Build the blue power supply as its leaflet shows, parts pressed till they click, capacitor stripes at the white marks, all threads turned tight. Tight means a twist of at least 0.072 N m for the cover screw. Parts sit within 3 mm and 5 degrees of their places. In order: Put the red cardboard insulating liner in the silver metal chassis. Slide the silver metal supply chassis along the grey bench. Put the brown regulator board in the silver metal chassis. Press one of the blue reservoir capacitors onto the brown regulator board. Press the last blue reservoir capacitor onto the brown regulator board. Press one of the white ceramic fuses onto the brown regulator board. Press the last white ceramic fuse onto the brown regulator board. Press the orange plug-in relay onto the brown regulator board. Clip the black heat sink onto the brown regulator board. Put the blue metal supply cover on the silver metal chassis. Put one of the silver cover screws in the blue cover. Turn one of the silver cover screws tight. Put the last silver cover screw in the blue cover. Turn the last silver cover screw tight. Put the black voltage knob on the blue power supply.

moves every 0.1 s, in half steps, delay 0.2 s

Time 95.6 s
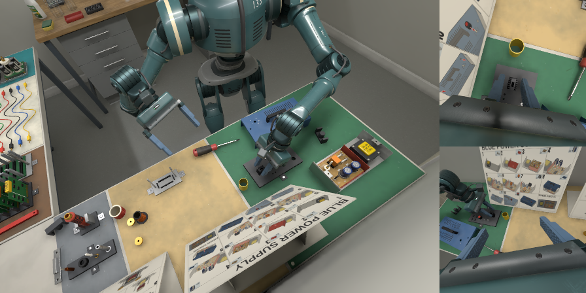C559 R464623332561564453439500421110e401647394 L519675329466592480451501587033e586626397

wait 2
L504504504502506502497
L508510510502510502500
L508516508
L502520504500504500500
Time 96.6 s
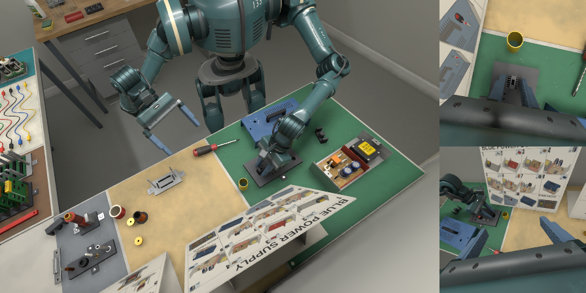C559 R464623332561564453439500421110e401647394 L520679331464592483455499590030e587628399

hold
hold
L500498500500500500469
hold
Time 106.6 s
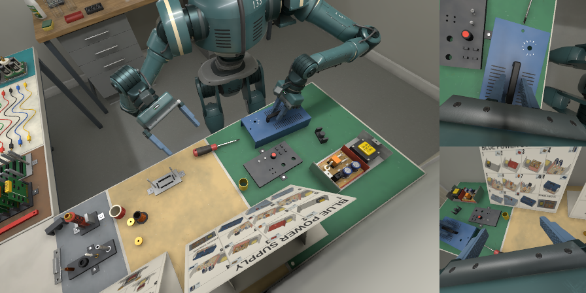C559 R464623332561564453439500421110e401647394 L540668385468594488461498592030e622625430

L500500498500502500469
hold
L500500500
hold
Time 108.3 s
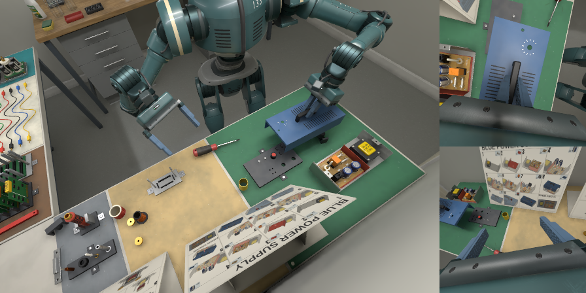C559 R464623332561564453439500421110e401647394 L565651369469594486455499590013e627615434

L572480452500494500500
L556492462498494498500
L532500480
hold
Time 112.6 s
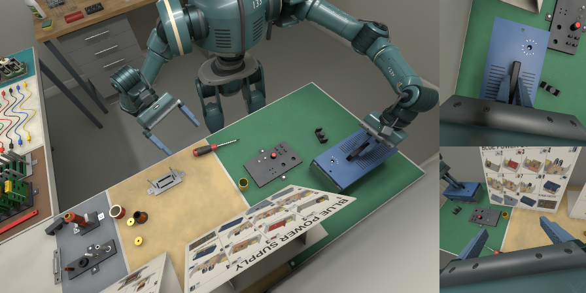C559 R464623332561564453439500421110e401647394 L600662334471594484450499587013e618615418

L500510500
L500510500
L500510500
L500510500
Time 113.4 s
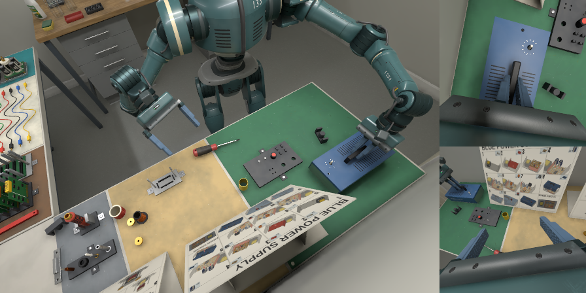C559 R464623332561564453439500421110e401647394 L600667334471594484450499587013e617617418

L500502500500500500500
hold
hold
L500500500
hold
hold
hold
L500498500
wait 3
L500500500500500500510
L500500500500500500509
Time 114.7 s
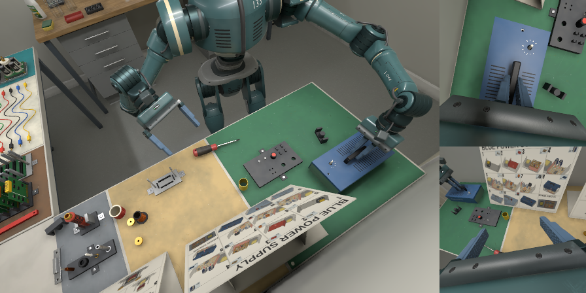C559 R464623332561564453439500421110e401647394 L600667334470594484450499587013e617617418

hold
hold
L500496500
L500476500
L496452502
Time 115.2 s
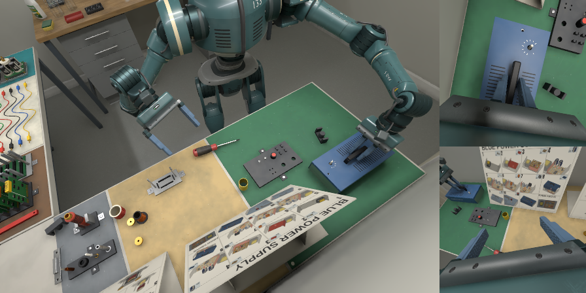C559 R464623332561564453439500421110e401647394 L600667334470594484450499587022e617617418

L488434502
L472438504502500498500
L442470508504500492500
L416508512506502488500
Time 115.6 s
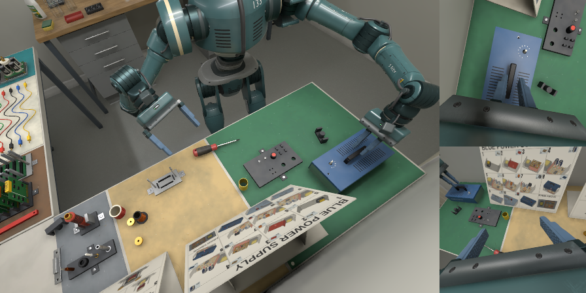C559 R464623332561564453439500421110e401647394 L598657335470594484450499587022e618614418

L400530514508502488500
L398534514508500488500
L398534514506500488500
L398532514506500488500
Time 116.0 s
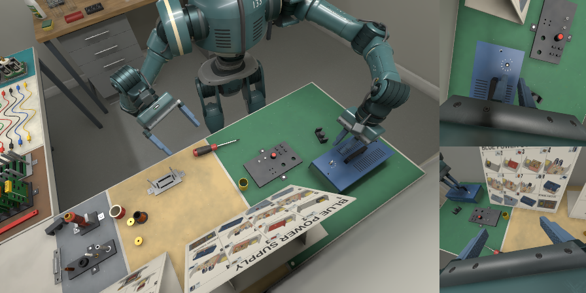C559 R464623332561564453439500421110e401647394 L580658337478597489451499587022e616613415

L396532514506502490500
L396532514508502488500
L398532514508502488500
L398530512506500488500
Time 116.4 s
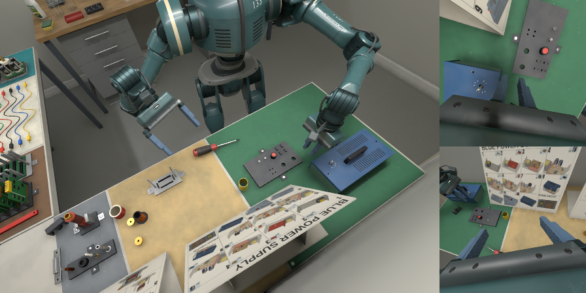C559 R464623332561564453439500421110e401647394 L559665340486599493451500587022e609616408

L396532514506500488500
L402532514506500488500
L416536512506500490500
L438534508504502494500
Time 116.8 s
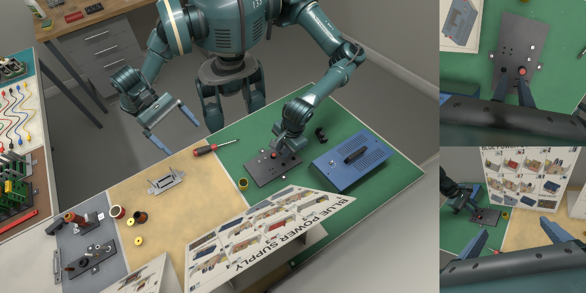C559 R464623332561564453439500421110e401647394 L537671343496600498452500588022e595618399

L468520504
L490506500500500500500
hold
L500500500
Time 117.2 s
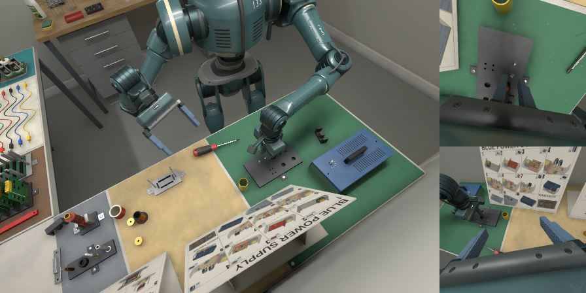C559 R463623332561564453439500421110e401647394 L526677345500600500452500588022e583621394

L500502500
L500508500500500498500
L502516498
L500524498500500498500
L500526498
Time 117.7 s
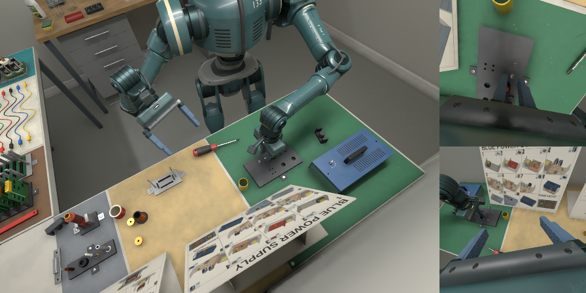C559 R464623332561564453439500421110e401647394 L526677345500600500452500588022e583621394

L500516500
L500506500
hold
hold
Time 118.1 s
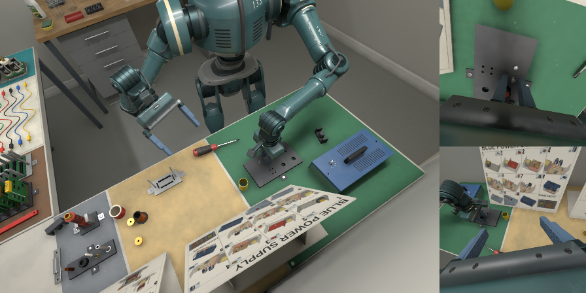C559 R464623332561564453439500421110e401647394 L527682344501600500452500588022e582623395

L500498500500500500478
hold
hold
L500500500
hold
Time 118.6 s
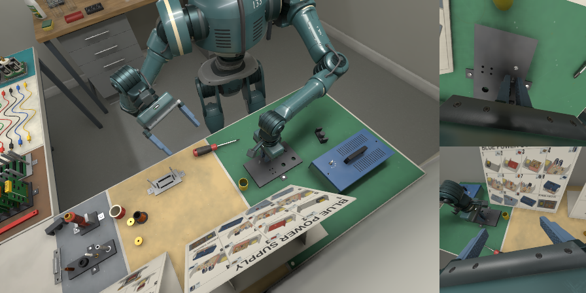C559 R464623332561564453439500421110e401647394 L526682344501600500452500588012e582623395

hold
L500494500
L500464500
L508438500500492500500
L532440502500464500500
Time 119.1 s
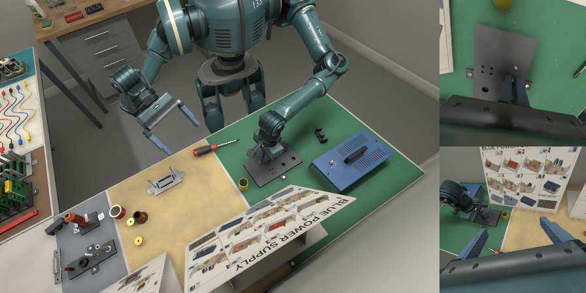C559 R464623332561564453439500421110e401647394 L526681344501600500452500588007e582622395

L560460504500434500500
L578478506500416500500e552508526
L584486504500408502500
L586490504500404502500
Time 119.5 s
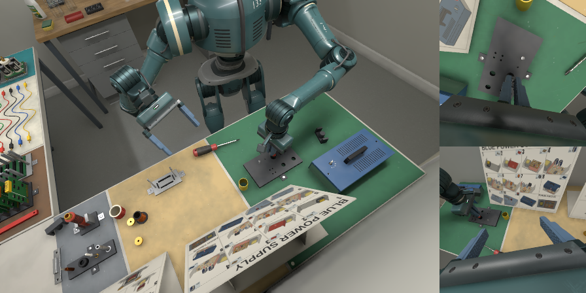C559 R463623332561564453439500421110e401647394 L533670345501600500432501573007e588618395

L586488504500406500500
L586488506500406500500
L586488506500404500500
L586490504500404500500
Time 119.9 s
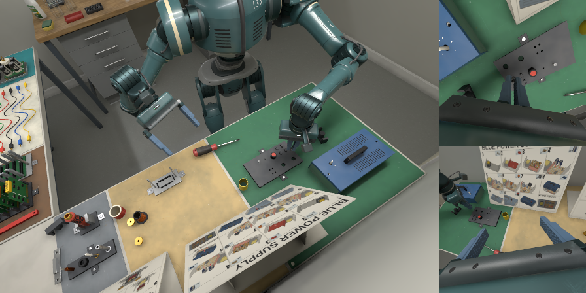C559 R464623332561564453439500421110e401647394 L551668345500600500401500514007e599620402

L586488504500406500500
L586488504500406500500
L586488504500404500500
L586488504500404500500
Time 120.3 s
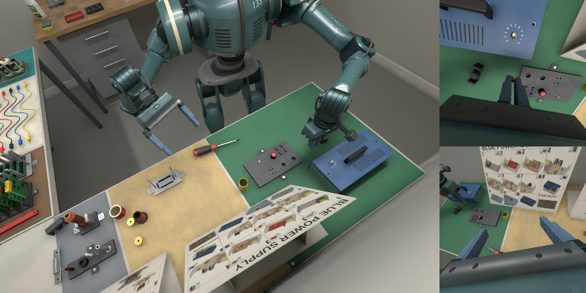C559 R464623332561564453439500421110e401647394 L566665346500600500410500456007e608621410

L586488504500404500500
L586488504500404500500
L584490506500406500500
L586488506500406500500
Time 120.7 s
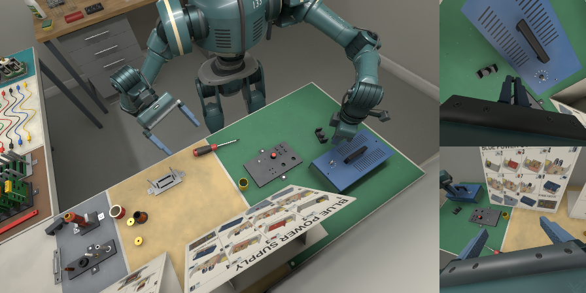C559 R464623332561564453439500421110e401647394 L587663347501600500468500405007e614620416

L584488504500406500500
L588488504500404500500
L586488504500404500500
L586490506500404500500
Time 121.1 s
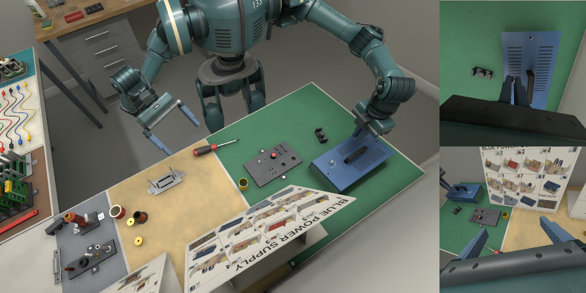C559 R464623332561564453439500421110e401647394 L605660348501600500535500406007e618619421

L576498504500414500500
L548528502500446500500
L520552500500478498500
L504542500
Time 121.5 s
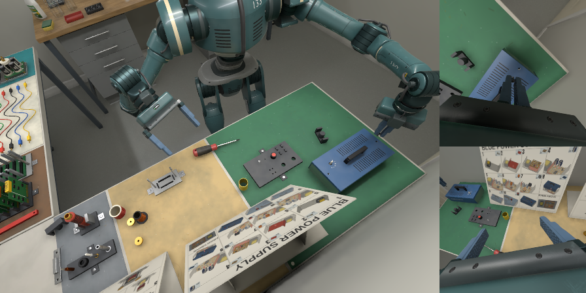C559 R464623332561564453439500421110e401647394 L623659349500600501586500449007e620617422

L500514500500500500500
hold
hold
hold
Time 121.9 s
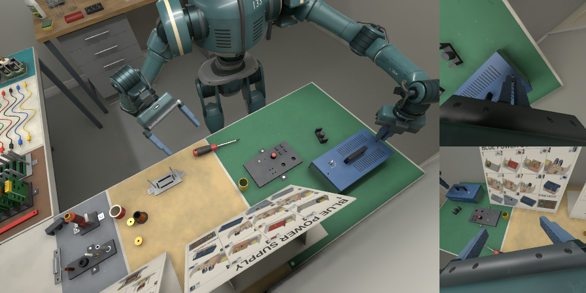C559 R464623332561564453439500421110e401647394 L625666349501600501591500458007e620620423

L500502498498500502500
L500506498
L502508498
L500510500
L500510500
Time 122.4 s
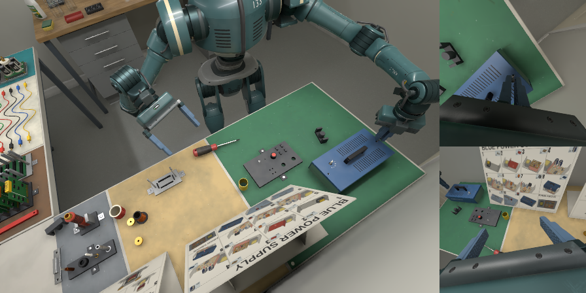C559 R464623332561564453439500421110e401647394 L625666349500600500591500458007e620620423

L500510500
L500508500
L500510500
L500500500
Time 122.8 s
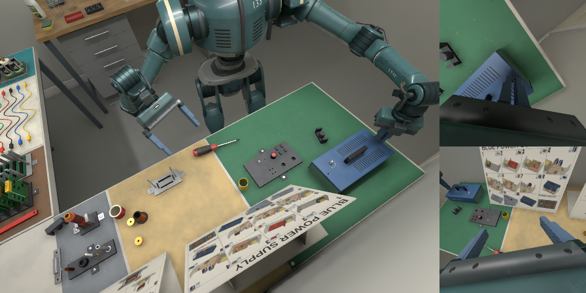C559 R464623332561564453439500421110e401647394 L625668349500600500591500458007e620621423

hold
hold
hold
hold
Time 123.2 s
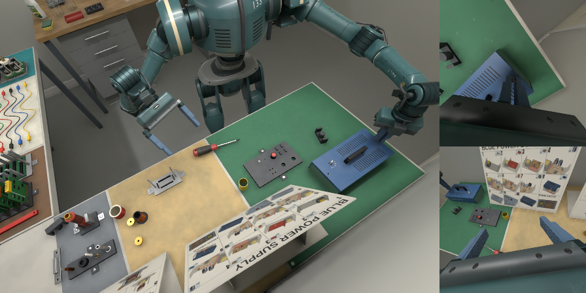C559 R464623332561564453439500421110e401647394 L625668349500600500591500458007e620621423

hold
hold
L500502500
L500504500
L500506500
L500508500
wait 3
L498508498
L498506500
L500506502
L502506502
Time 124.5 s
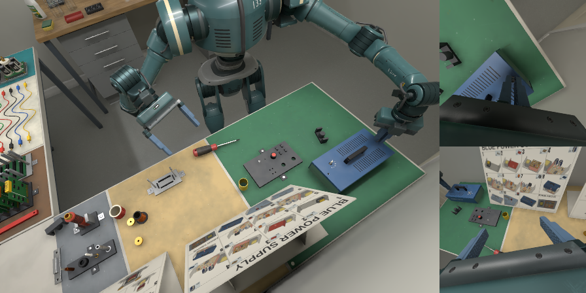C559 R463623333561564453439500421110e401647394 L625668349500600500591500458007e619621423

hold
L502508500
L504508500
L502508498
hold
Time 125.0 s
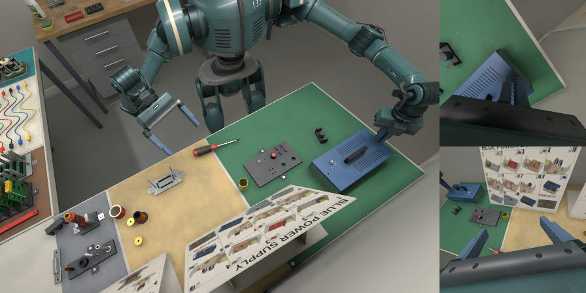C559 R463623333561564453439500421110e401647394 L625668349499600500591500458007e620621424

L500506498
L498506500
hold
L496506502
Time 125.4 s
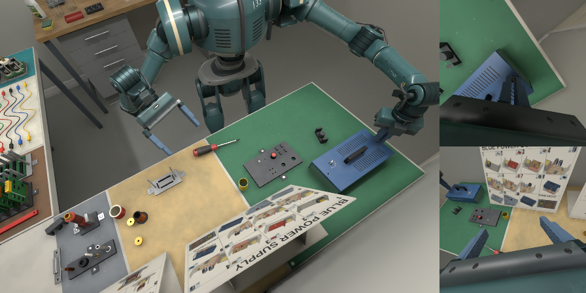C559 R463623333561564453439500421110e401647394 L625668349500600500591501458007e619621423

hold
L498508504
L498508506
L500506506
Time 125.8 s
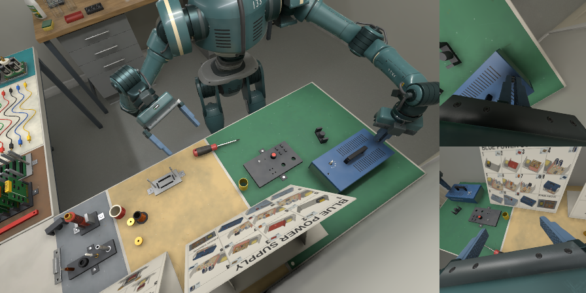C559 R463623333561564453439500421110e401647394 L625668349500600500591500458007e620621424

L502508504
L504508504
L508508504
hold
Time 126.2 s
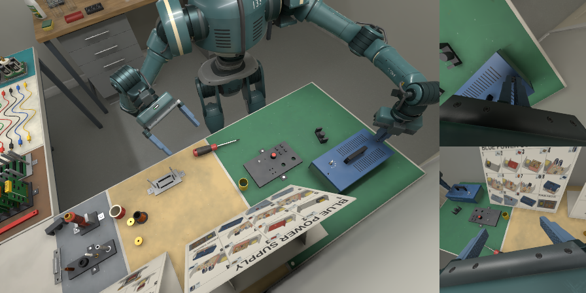C559 R463623333561564453439500421110e401647394 L625668349499600500591500457007e620621424

L508508500
L504504502
L502502502
L500504502500500500500
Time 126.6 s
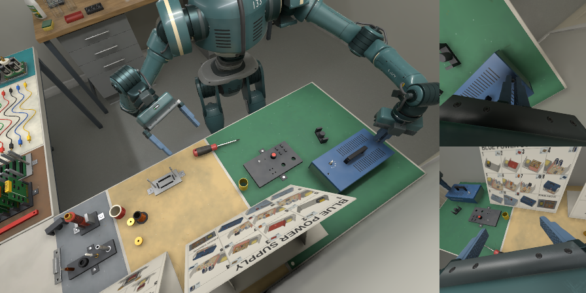C559 R463623332561564453439500421110e401647394 L625669349499600500591501457007e620621424

L500506502
L500506502
L502504502500500500500
L500506500
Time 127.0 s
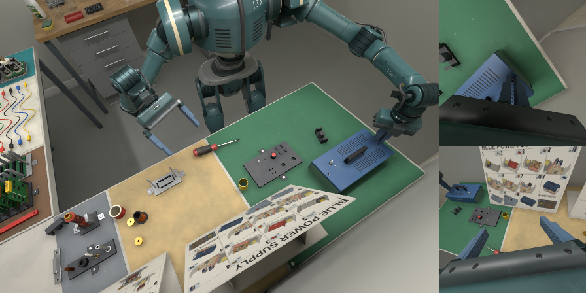C559 R464623332561564453439500421110e401647394 L625670350499600500590501457007e620622424

L500508500
hold
L500510500500500502500
hold
L500508500
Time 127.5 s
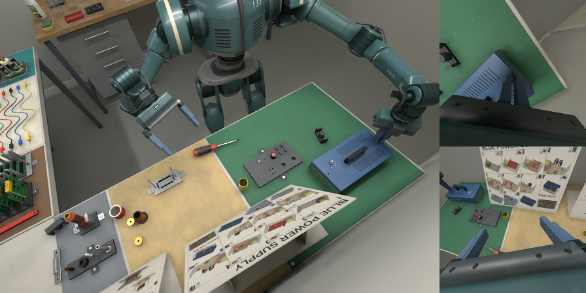C559 R463623333561564453439500421110e401647394 L625670350499600499591501457007e620622424

hold
L500506500
L500502500
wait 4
L502502500500516498500
L502502500500536496500
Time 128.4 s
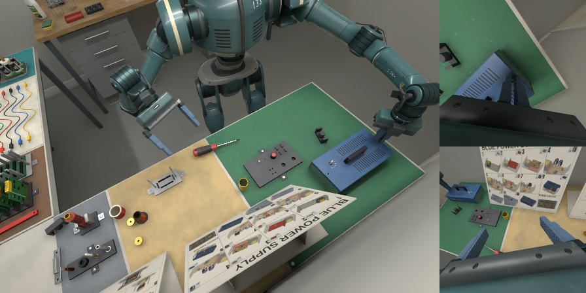C559 R463623332561564453439500421110e401647394 L625670350498600499591501457007e620622424

L502502500500572496500
L502502500500604496500
L502502500500620496500
L502502500500624498500
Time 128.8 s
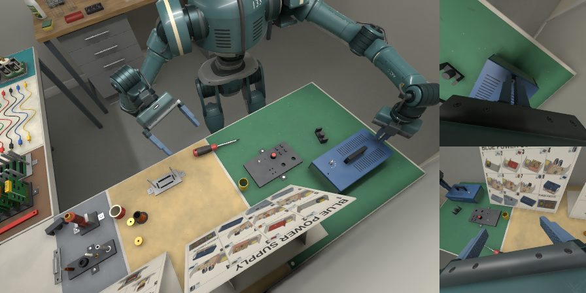C559 R463623332561564453439500421110e401647394 L625670350499600500569500428007e620621424

L502502500500624498500
L502502500498624498500
L502502500498624498500
L502502500500624498500
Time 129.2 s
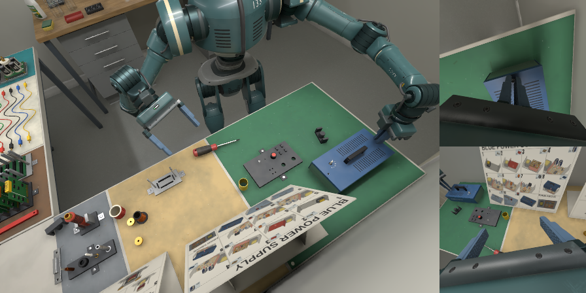C559 R463623332561564453439500421110e401647394 L625670350500600500487500401007e621618424

L502502500500626498500
L502502500500624498500
L502502500498624498500
L502502500498624498500
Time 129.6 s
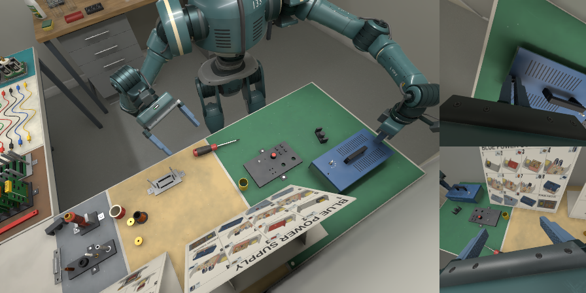C559 R463623332561564453439500421110e401647394 L625670349500600500421500438007e622616424

L502502500500624498500
L502502500500626498500
L502502500500624498500
L502502500498624498500
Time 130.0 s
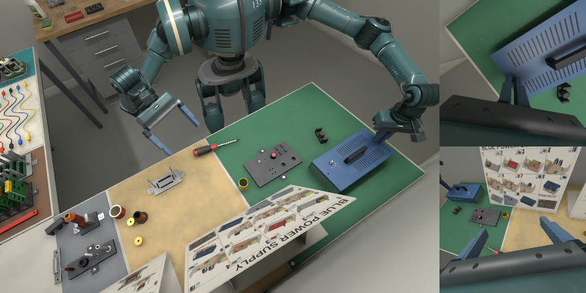C559 R463623332561564453439500421110e401647394 L625670349499600500406499533007e622615425

L502502500498624498500
L502502500498624496500
L502502500500624496500
L502502500500624498500
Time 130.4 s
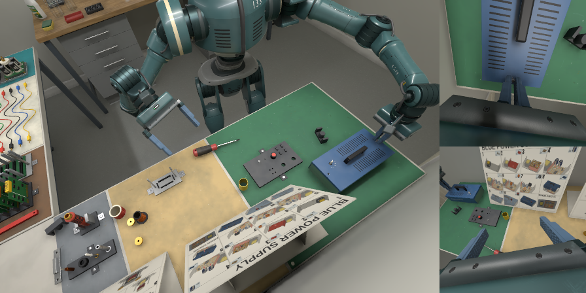C559 R463623332561564453439500421110e401647394 L625670350499600500457500590007e623613425

L502502500500622498500
L502502500500624498500
L502502500500626498500
L502502500500616498500
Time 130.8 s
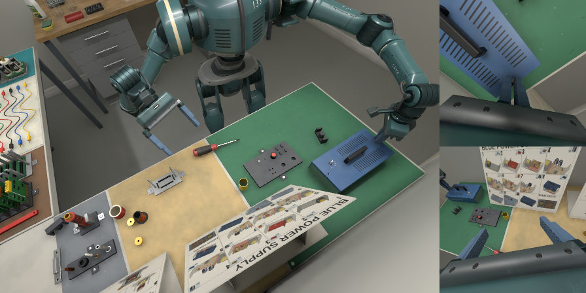C559 R463623332561564453439500421110e401647394 L625670350500600500552500585007e623612425

L502502500500574498500
L502502498500530500500
hold
hold
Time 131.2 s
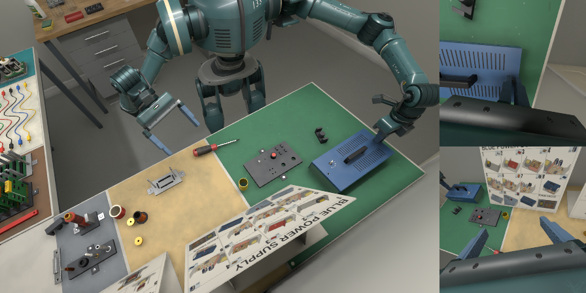C559 R463623332561564453439500421110e401647394 L625670350500600500593500536007e623611425

L502502500498482498510
L502502500498462500507
L500502500500426500500
L498500498500396502500
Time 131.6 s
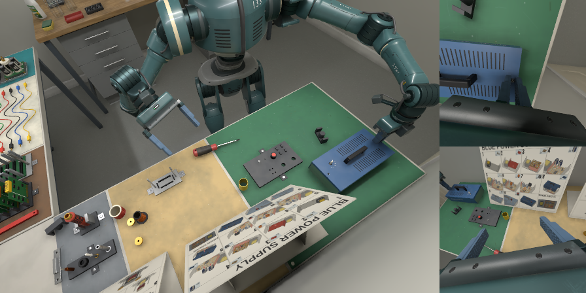C559 R463623332561564453439500421110e401647394 L626670350500600500591500541014e623611425

L498500498500380502500
L500500500500376502500
L500500500500378502500
L500500500500376502500
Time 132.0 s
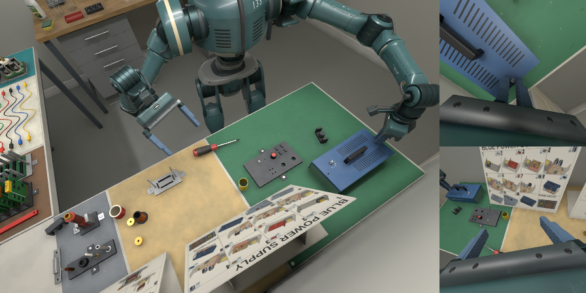C559 R464623332561564453439500421110e401647394 L626671350500600500540500592014e623612425

L500500500502376502500
L500500500502376502500
L498500500500376500500
L500500500500376500500
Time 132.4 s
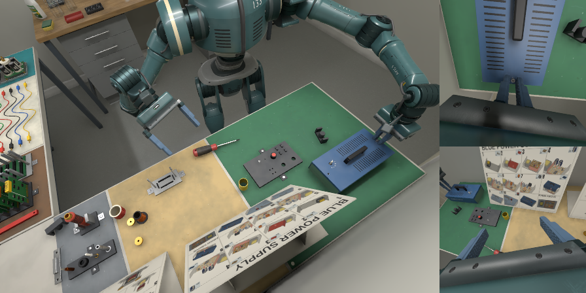C559 R464623332561564453439500421110e401647394 L626670349500600500454500589014e623613425

L500500500500378502500
L500502500500376502500
L500502500500376502500
L500500500500376500500
